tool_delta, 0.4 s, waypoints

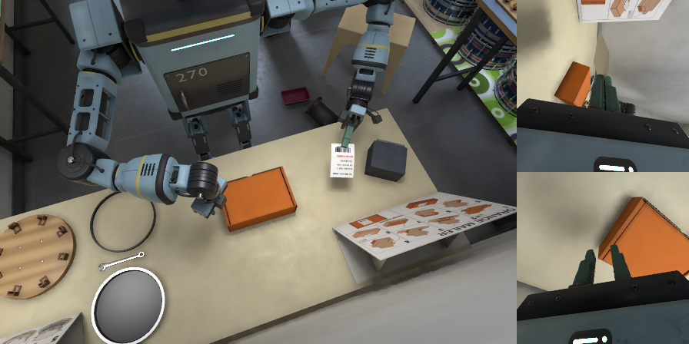R -141 882 280, 0 100 0, 46 0 89, 26. L 279 880 493, -35 20 -92, -2 -98 -21, 0. Base. Camera 1873, -1 91 41, 100 1 0

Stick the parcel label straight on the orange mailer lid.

R500500500 L375513603498518496499 B500500500
